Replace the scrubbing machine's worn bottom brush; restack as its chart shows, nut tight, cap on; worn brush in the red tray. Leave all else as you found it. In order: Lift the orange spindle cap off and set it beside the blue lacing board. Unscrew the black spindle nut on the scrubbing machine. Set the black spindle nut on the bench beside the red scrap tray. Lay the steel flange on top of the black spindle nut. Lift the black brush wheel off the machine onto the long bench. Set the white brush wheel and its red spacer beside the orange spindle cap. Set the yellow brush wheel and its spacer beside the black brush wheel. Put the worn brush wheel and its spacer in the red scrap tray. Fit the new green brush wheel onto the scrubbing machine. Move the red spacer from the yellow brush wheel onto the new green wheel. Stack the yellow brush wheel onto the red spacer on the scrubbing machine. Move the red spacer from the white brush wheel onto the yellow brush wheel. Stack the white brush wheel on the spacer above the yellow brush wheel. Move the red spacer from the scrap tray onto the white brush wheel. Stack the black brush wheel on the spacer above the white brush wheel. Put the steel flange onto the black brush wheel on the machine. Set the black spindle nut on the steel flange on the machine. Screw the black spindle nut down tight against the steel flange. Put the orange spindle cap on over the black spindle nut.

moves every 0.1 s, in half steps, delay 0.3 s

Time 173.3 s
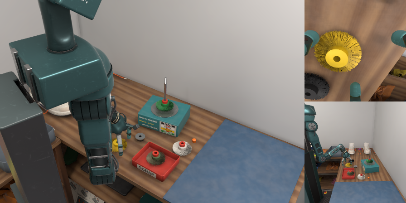C536 R459750509500600500429500429110t500437653i555532652m446531653e455709433

R501520502
R501538502
R501540502
R501532502t500503500i498499500m502499500
R500518500t500509500i493496500m507496500
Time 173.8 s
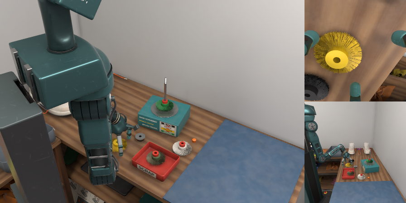C536 R459752509500600500429500429110t500437653i555532652m446531653e455709432

R500506500t500512500i490494500m510494500
R498502501i490494500m510494500
Rt500497500i499499500m502499500
R500500500t500501500i496498500m508496500
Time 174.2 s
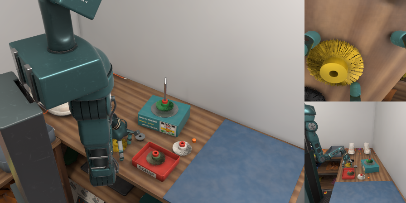C536 R460759509500600500429500429104t500440653i553530652m448530653e455709431

Rt500507500i491495499m513492499
Rt500510500i489494499m513492499
Rt500516499i488493498m516491498
R500496500t500517498i491495498m516490497
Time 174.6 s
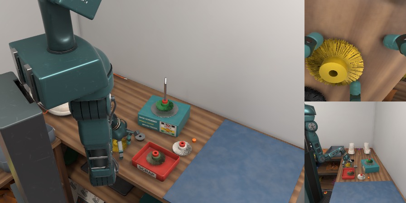C536 R459759509500600500429500429094t500442653i545526652m451528653e455709431

R500478500500502500500t500515499m517490498
R501454502500504500500m517489498
R506426505500506500500
R513406511500506500500
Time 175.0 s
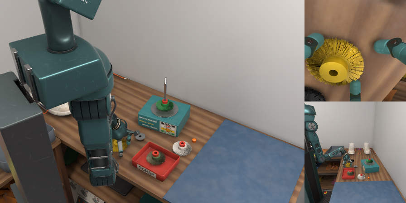C536 R460759509500600500429500429082t500444653i532518651m453527653e455709431

R521400519499508498500
R530404528499510498500
R538410534500510500500
R544414540498510501500t500514499i500500501m517488498
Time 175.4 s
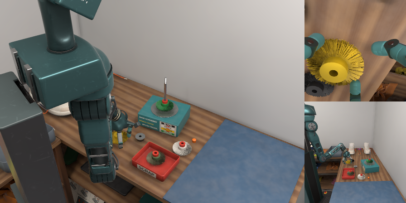C536 R461744510500600501427500432080t500444653i529517650m452527653e455708436

R548416542498510501500m517488498
R549418543499512498500m517488498
R548418542500512497500m517488498
R548416542500510500500m517488498
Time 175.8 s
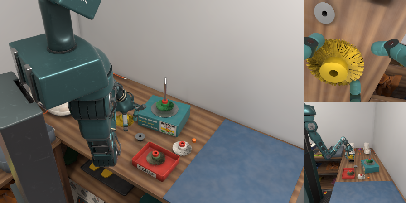C536 R469724517500600500422500438080t500444653i529517650m452527653e456704452

R548416542500510500500m517488498
R548416542502510499500m517488498
R549418543503510498500m517488498
R553424545505510496500m517488498
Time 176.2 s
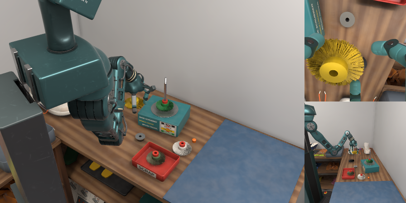C536 R480706526500600500417500445080t500444653i530517651m452527653e461695469

R561444552502512499500m517488498
R571468562497512502500m517488498
R577492568497512502500m517488498
R576512566500510500500m517488498
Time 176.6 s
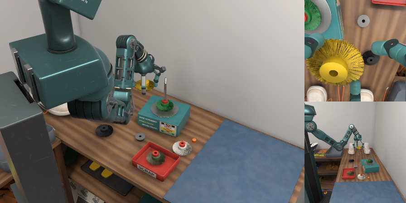C536 R491688535501600502413502451080t500444653i530517651m452527653e467682484

R561518552502506499500m517488498
R543514538503504498500m517487498
R521508522m517487498
Rm517487498
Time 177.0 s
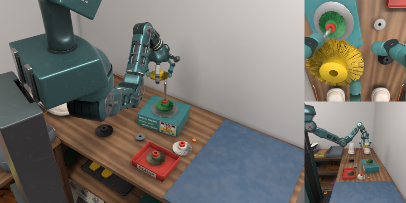C536 R507686549500600499409499459080t500444653i529517651m452527653e477668492

Rm517487498
Rm517487498
R500502500501500502500m517487498
R500510500m517487498
